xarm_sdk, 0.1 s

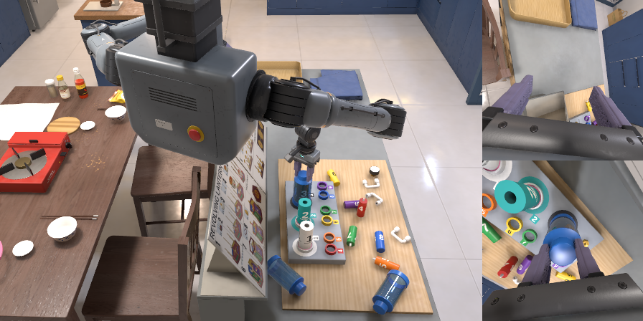R 359 -210 191, 0 0 -100, 21 98 0, 40. L 614 247 458, 55 -33 -76, 5 -90 43, 94. Base. Camera -820 -551 1304, 68 34 -65, 43 -90 -2
right.set_servo_cartesian([359.4, -210.4, 190.8, -180.0, -0.1, 167.9])
right.set_gripper_position(366)
left.set_servo_cartesian([613.9, 246.6, 458.2, 150.4, -28.7, 18.6])
left.set_gripper_position(850)
base.move(0.0, 0.0, 0.0)

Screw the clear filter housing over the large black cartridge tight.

right.set_servo_cartesian([361.4, -209.7, 190.8, -180.1, 0.2, 168.0])
right.set_gripper_position(502)
left.set_servo_cartesian([614.6, 246.9, 458.9, 150.4, -28.8, 18.6])
base.move(-0.1, 0.1, 0.0)
